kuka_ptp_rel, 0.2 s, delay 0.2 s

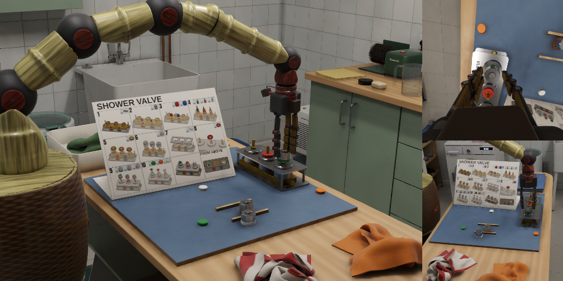R joints 2 52 16 48 0 63 70, 828 -27 130, 0 -1 -100, -95 -31 0, 48. Torso joints 329. Base. Camera -146 -1507 755, 42 85 -32, 90 -44 1

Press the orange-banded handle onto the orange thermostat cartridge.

PTP_REL {A1 2.04, A2 -6.85, A3 3.06, A4 6.89, A5 0.37, A6 -2.88, A7 -1.77}
GRIP(55.3)
